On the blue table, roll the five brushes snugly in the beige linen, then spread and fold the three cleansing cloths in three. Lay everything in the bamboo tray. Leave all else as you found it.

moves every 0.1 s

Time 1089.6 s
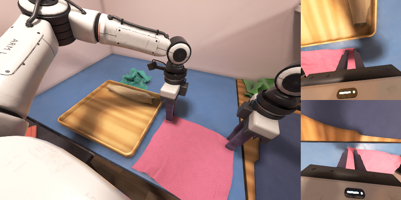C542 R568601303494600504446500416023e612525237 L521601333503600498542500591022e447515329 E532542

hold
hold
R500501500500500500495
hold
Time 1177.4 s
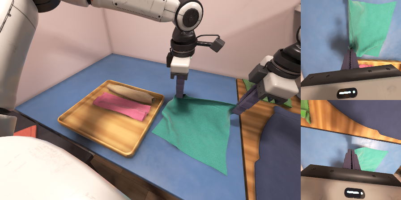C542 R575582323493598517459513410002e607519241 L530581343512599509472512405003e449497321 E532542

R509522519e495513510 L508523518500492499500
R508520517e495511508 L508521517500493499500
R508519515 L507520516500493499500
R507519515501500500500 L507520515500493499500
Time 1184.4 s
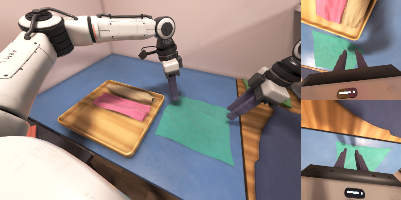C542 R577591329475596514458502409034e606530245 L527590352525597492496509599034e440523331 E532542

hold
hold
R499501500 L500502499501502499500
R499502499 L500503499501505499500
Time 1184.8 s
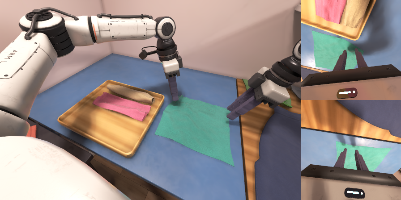C542 R576591329475596514458502409034e606530245 L527590352525596492497509600034e440523331 E532542

R498503499500500501500 L499504499501508499500e499500500
R498505498 L499505498502510499500
R498506497 L498506498502512498500
R498506498499500501500 L498507498502513498500
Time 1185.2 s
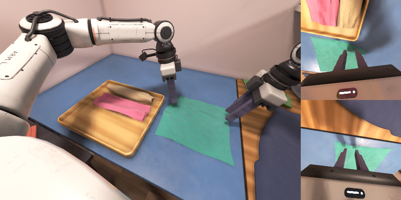C542 R576594328474595514458502409034e606532245 L527593351526596491513506599034e439524331 E532542

R498505498 L498507498502514498500
R497505497 L499507497502514498500
R498506497 L499507497503513498500
R498505498 L499506498502511498500
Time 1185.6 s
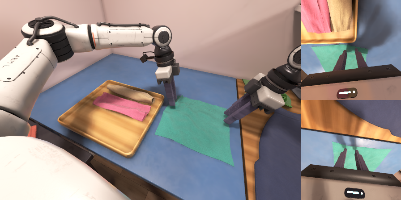C542 R575596327473595513458501409034e607533244 L526596350526596489533502594034e438527332 E532542

R498504499500500501500 L499505499501508499500
L499503499501506499500
R499501500
hold
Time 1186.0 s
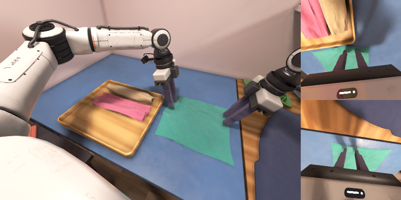C542 R574597327472595513458500409034e607534244 L526597349527596487542500591034e437529332 E532542

hold
hold
R500501500 L500501500
R500502500 L501502500
R500503500 L501504499
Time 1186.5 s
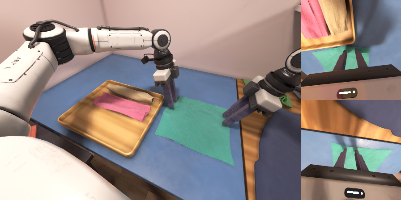C542 R574598327472595513458500409034e607534244 L526598349527596487542500591034e437529332 E532542

R499504500 L502504499
R499505500e499499502 L502504499
R499505500 L502504499e503497500
L501504499
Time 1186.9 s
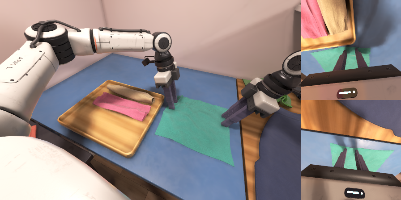C542 R573600327472595513458500409034e607534244 L527599349527596487542500591034e438529332 E532542

R500502500 L501502499
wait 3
R500501500500500500494 L500501500500500500494
hold
hold
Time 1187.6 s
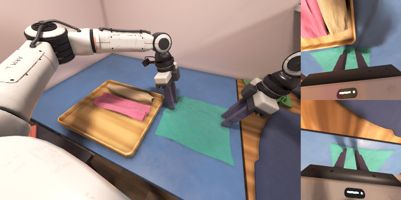C542 R574600327472595513458500409034e607534244 L527600349527596488542500591034e438529332 E532542

hold
R500501500500500500494
L500501500500500501494
R500501500500500500494
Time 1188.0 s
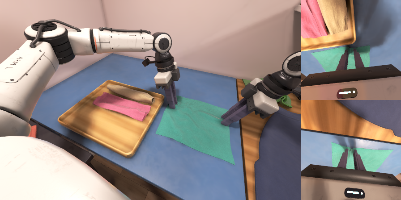C542 R574600327472595513458500409022e607534244 L527600349526596488542500591022e439528332 E532542

L501501501500500500494
R500501500500500500494
L500501500500500500494
R500501501500500500497
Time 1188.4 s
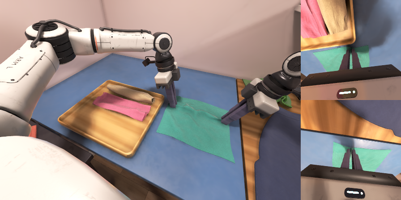C542 R573600327472595514458500409009e607534244 L527600349526596488542500591010e439528332 E532542

L500501500500500500497
R500501500499500500497
L500501501500500500497
R500501500500500500500
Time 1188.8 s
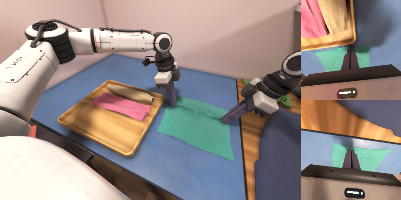C542 R573600327472595513458500409002e607534245 L527600349526596488542500591002e439528332 E532542

R500501500500500500504
L501502500500500500504
hold
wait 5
R500498499 L500498499
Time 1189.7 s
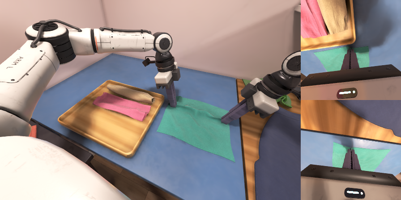C542 R573600327472595513458500409003e607534244 L527600349526596488542500591002e439528332 E532542

R500494498 L499495498
R499489497501500500500 L498489496
R498485494 L497485494501500499500
R497484491501500499500 L496484492
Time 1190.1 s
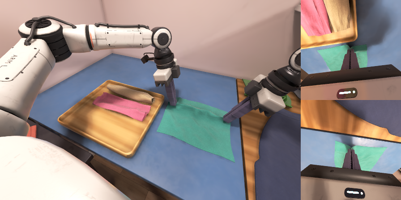C542 R573595324472595514458501409003e608532242 L526595346527596489542499591002e437527331 E532542

R496485490502500499500 L495484490501500499500
R495485489502500499500 L494485488502500499500
R494486487502500499500 L494487487503500499500
R493489486503500499500e509490485 L494489486503501499500
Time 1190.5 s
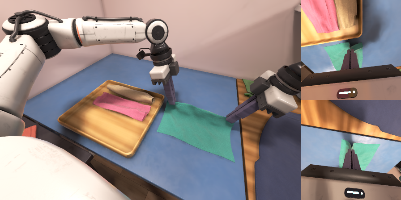C542 R570588319475595518458506409003e612529237 L523588341529596492542495591002e431524330 E532542

R493491485503500499500 L493491485503501499500
R493493483503499499500 L493492484503500498500
R493494483503499499500 L493494483503500498500
R493497483503500499500 L493497483503500499500e488495495
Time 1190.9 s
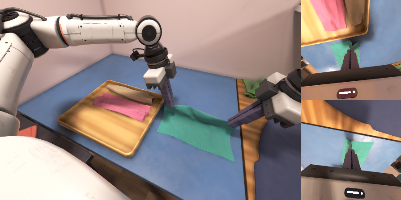C542 R567585312476595523458511410003e616526230 L520585334531595497542489590002e425523328 E532542

R493499483503500499500 L493499483503500499500
R493502484503500498500 L492502483503500498500
R492505484503500498500 L492505483503500498500
R493508484503500499500e506499486 L493508484503500499500
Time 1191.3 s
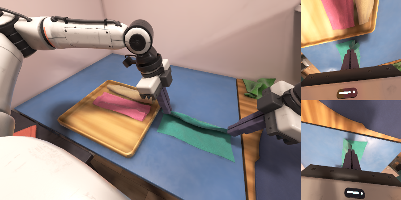C542 R564587304479594528459517411003e619525224 L517587326534594503541483589002e420522326 E532542

R494509484503500499500 L494509485503500499500
R494511486503500499500 L495511487503500499500
R494513488503500498500 L495513488503501499500
R496513489503500498500 L495513489503500499500
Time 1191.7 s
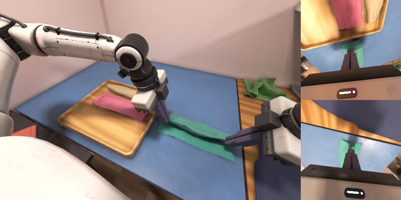C542 R561592298481593532459523412002e621526219 L515592320535593507541478588002e417524325 E532542

R497512491 L496512491502500498500
R497511493502499500500 L497510493502500499500
R497509496 L498509495
R499506497501500499500 L499507497501500500500
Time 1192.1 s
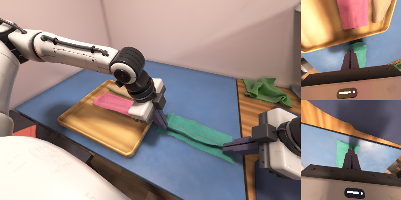C542 R560596296482592535460525412002e623528216 L513596318536593510541475588002e415526325 E532542

R499504498 L499504499
L499502499
hold
R500500500
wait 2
R500500499 L500500500
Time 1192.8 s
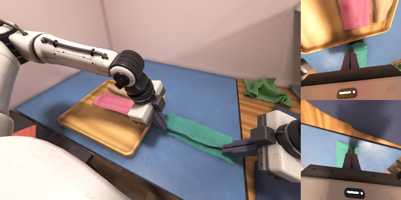C542 R560597295482592535460526412002e623529216 L513597317536593510541475588002e415526325 E532542

R499501498 L500500499
R498501496 L499501498
R498501496499500500500 L499501498499500500500
R498501496 Le499496499
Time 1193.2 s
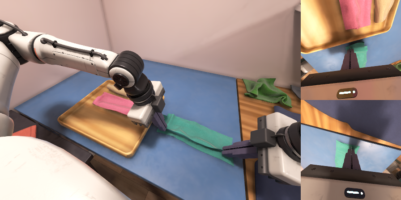C542 R560597294482592535460525412002e623529216 L513597317536593509541475588002e415526325 E532542

R498500496499500501510 L499500499499500500510
R499500497499500501505 L499500499499500501505
R499500498499500501507 L500500499499500501507
hold
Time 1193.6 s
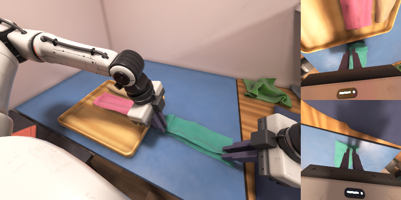C542 R559597293481592533459523412012e623529216 L513597316536593508541477588012e415525325 E532542

R500500500499500500500 L500500499499500500500
R500500500498500500504 L499500499498500501500
R500500499498500501500 L499500500498500501505
R499500497498500501500 L499500498498500501500
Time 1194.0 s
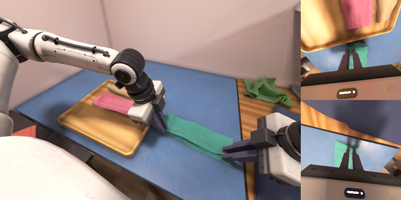C542 R559597292480593531459521411013e623529216 L513597316535594506541479589014e416525325 E532542

R498500496497500501500 L498500496497500501500
R497500495497500502500 L497500495497500501500
R497500494497500502500 L497500494497500502500
R498500494496500501500 L498500493497500502500
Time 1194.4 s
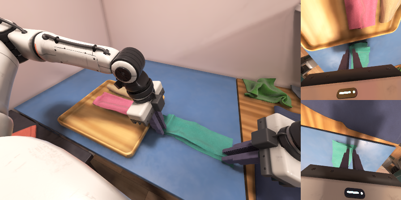C542 R558597290478594527459516410013e623529216 L511597314533594502542484589014e416525325 E532542

R498500494496500501503 L498500494496500501503
R497498495497500502500 L498499495496500501500
R498496496497500502509 L498496496497500502508
R500493498497500501500e499494501 L499493498497500502500
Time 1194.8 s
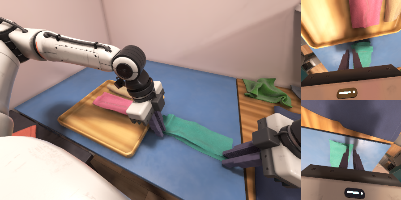C542 R557596288476595522458510410022e623529217 L511596311531595497542490590019e416525325 E532542

R500491501498500501506e498492502 L500490501498500501509
R500489502498500501500 L501489502498500501500
R501489503497500501505 L502490503497500501505
R503492507497500502500 L504492506497500500500
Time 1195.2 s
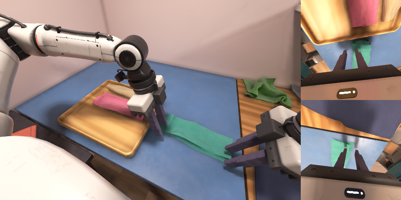C542 R557592289475595518458506409033e622526218 L511592312529595493542494591033e417524325 E532542

R505496511498500502505 L507496509497500500505
R507500514498500503500 L509500512496500499500
R508502516498500503500 L510501514496500499500
R506502515499500502500 L509501513497500499500
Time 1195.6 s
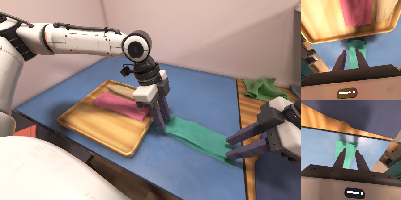C542 R560591295471594515458501409038e621528221 L514591317530595487542499591038e419524326 E532542

R504501512499500502500 L507502510498500499500
R503501506 L504501505499500499500
R501500502500500500503 L502500502500500499503
R500500500 L500500500
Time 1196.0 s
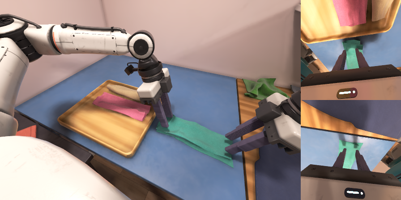C542 R561591298469594514458499409038e620529223 L517591320531594485542500591038e421525327 E532542

hold
hold
hold
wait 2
R501502500 L500502501
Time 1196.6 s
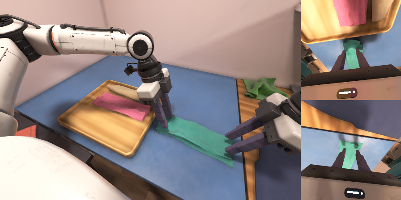C542 R561591298469594514458500409041e620529223 L516591320531594486542500591041e420525327 E532542

R501505501500501500500 L500504502
R500508502500502500500 L500508504
R500510503500502500500 L500510505
R500510502 L500510504e501499500
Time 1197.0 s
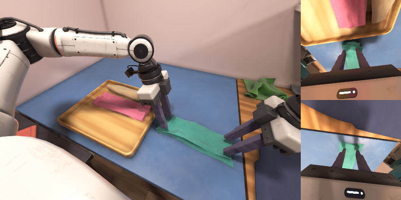C542 R561595299469594515456500410041e620530224 L516594321531594486542500591041e420527327 E532542

R501510502501501500500 L499510503e501499500
R501509501 L500509502e501503501
R500507500500501500500 L500507502
R500505500 L500505501
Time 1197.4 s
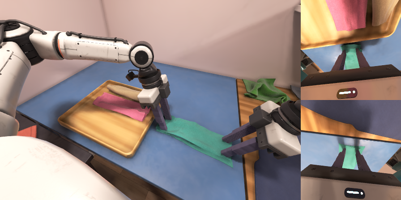C542 R562599299470594516455500411041e620532224 L516599322531594486542500591041e421528328 E532542

R500503500 L500504500
R500502500
hold
hold
R500501500500500500493 L500502500500500501493
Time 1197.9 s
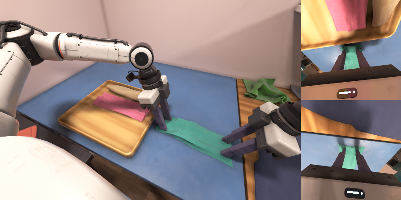C542 R562599299470594516455500411041e620532224 L516599323531594486542500591041e421528328 E532542

hold
hold
R500502500500500500504 L500501500500500500504
R500502500500500500504 L500501500500500500493
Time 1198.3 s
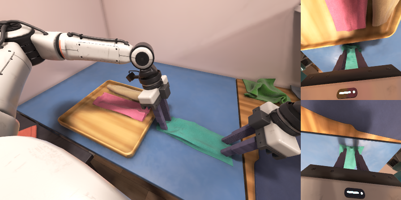C542 R562599299470594516455501411034e620532224 L516599323531594486542500591034e421528328 E532542

R500501500500500500493
hold
R500502500499500500493 L499502500500500500504
R500502500499500500493 L499502500500500500493
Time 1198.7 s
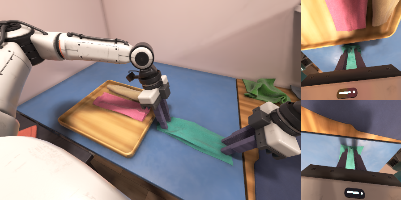C542 R562599299470594516455500411025e620532224 L516599323531594486542499591027e421528328 E532542

R500502500500500500500
R500502500500500500493
hold
R501502500500500500495 L500502500499500500493
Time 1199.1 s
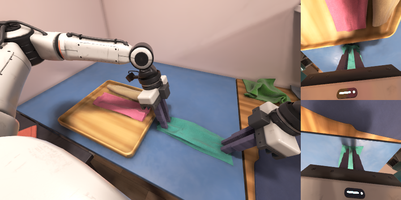C542 R561599299469594515455500411014e620532224 L516599323531594486542499591021e421528328 E532542

hold
R500502500500500500497 L500501500500500501495
hold
R500501500500500500497 L500502500500500500497
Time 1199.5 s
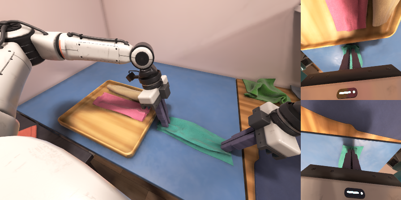C542 R561599299469594516455500411003e620532224 L516599322531594486542500591009e421528328 E532542

hold
L500501501500500500497
R501502500500500500504
hold
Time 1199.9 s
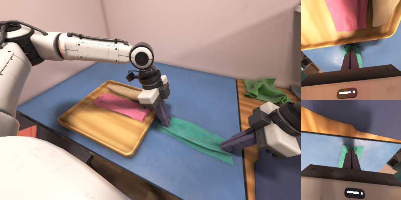C542 R562599299469594516455500411002e620532224 L516599323531594486542500591002e421528328 E532542

L500502500500500500504
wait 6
R500501500 L500501500
R500501500499500499510 L500501499500500500510
R499501499499500499507 L499501499500500500507
